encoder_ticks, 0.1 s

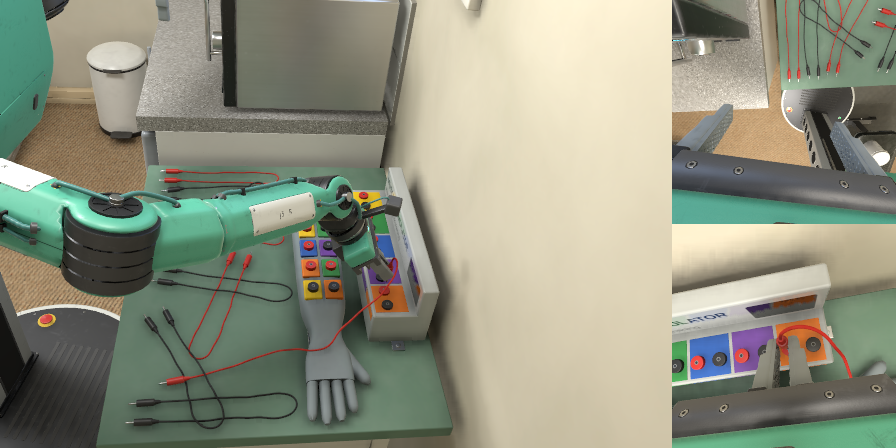R joints 88 16 -108 72 62 -47 59, 802 -37 134, 58 14 -80, 22 -97 -1, 11. L joints 117 78 -79 138 -58 109 -114, 321 329 411, 0 0 -100, 0 -100 0, 110. Torso joints 679. Camera 731 -821 931, -3 74 -67, 99 12 10
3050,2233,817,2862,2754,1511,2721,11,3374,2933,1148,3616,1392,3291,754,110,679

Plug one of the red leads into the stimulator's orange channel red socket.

3047,2232,812,2862,2743,1518,2730,0,3373,2934,1147,3617,1391,3290,753,110,680
